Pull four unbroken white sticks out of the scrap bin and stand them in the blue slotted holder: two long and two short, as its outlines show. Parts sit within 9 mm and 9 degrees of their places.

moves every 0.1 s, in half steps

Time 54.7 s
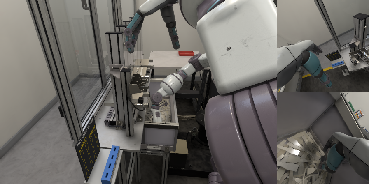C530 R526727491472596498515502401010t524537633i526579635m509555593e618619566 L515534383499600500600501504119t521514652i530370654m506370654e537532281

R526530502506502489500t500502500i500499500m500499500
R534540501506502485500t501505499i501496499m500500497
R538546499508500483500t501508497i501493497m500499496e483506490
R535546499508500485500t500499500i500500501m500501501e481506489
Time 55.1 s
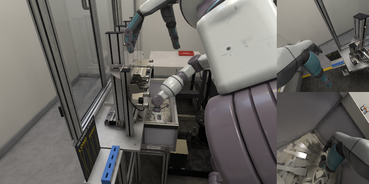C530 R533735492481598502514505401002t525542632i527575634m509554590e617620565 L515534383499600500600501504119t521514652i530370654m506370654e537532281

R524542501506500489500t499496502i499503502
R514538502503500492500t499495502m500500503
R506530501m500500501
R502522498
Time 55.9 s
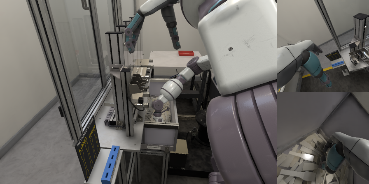C530 R536743491487599504515506401006t524538633i527575632m509554593e614624562 L515534382499600500600501504119t521514652i530370654m506370654e537532281

Ri498506505
Ri498506506
Ri498507506
R501512504t500504500i499502504
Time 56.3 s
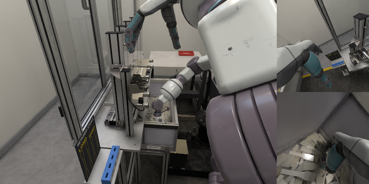C530 R536743491487599504515506401006t524538633i527576633m509554593e614624562 L515534382499600500600501504119t521514652i530370654m506370654e537532281

R501508504t500506500i500499503
R502506502i500498503
R499504504t500504500i500498502
R499504504t500503500i500498502
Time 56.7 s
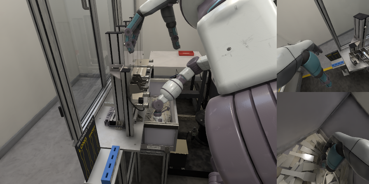C530 R536742491487599504515506401000t524544633i527572634m509554593e615624562 L515534382499600500600501504119t521514652i530370654m506370654e537532281

Rt500503500i500497502
R500502502t500503500
Rt500499500i499502501
Rt501502498i500500499m500500498
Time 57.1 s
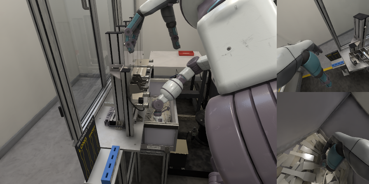C530 R536742492487599505515507401000t524545634i527570635m509554593e615623562 L515534382499600500600501504119t521514652i530370654m506370654e537532281

Rm500499496
Rt500503499i500498500
R500500500m500500496
Rm500500496
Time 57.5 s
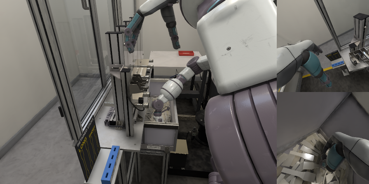C530 R536742492487599505515507401000t524545633i527570634m509554589e615623562 L515533382499600500600501504119t521514652i530370654m506370654e537532281

Rm500500496
Ri500498499m500500496
Rm500500496
hold
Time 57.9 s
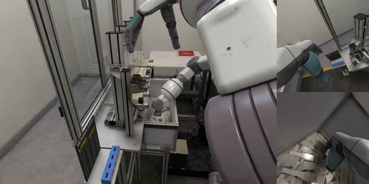C530 R536742492487599505515507401000t524545633i527570634m509554583e615623562 L515534382499600500600501504119t521514652i530370654m506370654e537532281

R498498500m500501498
R498492500
R500484500
R500472500
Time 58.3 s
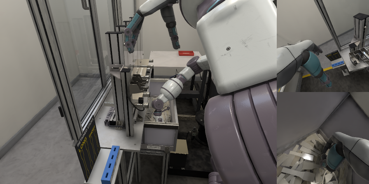C530 R536741492487599505515507401000t524546633i527570635m509555581e615623563 L514534383499600500600501504119t521514652i530370654m506370654e537532281

R500458500
R500450502
R500450500e503470519
R498458500
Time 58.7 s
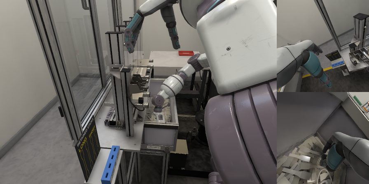C530 R536732492486599505515507401000t524546633i527570635m509555581e616618566 L515534382499600500600501504119t521514652i530370654m506370654e537532281

R498470500
R500484502
hold
R502498500
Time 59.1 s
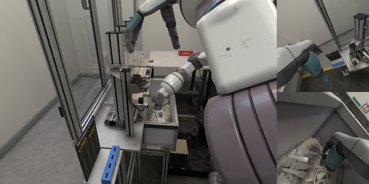C530 R536727492486599505515507401000t524546633i527570635m509555581e617615568 L515534382499600500600501504119t521514652i530370654m506370654e537532281

hold
hold
R496508497
R490516497
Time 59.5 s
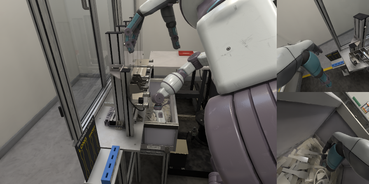C530 R536728492486599505515507401000t524546633i527570635m509555581e617616567 L515533382499600500600501504119t521514652i530370654m506370654e537532281

R484528496
R480536497
R481542493
R484542496e479520479
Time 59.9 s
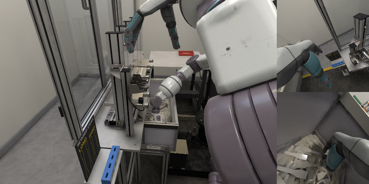C530 R532736491487599505515507401000t524546633i527570635m509555581e613620564 L514534383499600500600501504119t521514652i530370654m506370654e537532281

R488538496
R492532499
R496524499
R498514500
